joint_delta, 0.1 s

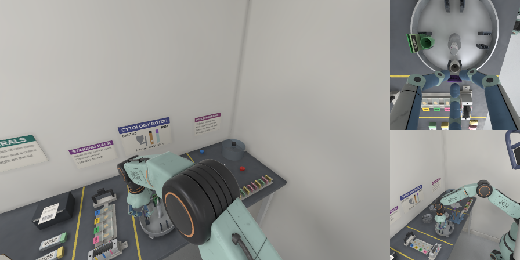R joints -39 43 71 -7 59 -131, 461 386 100, 0 0 -100, -99 12 0, 20, tips 0 -19 146, 15 9 146, -16 9 146. Torso joints 246. Base. Head -5 30. Camera 64 202 720, 87 -8 -49, -9 -100 0

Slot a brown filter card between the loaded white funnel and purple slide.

R500500500500500500504t500499500i502501500m498502500
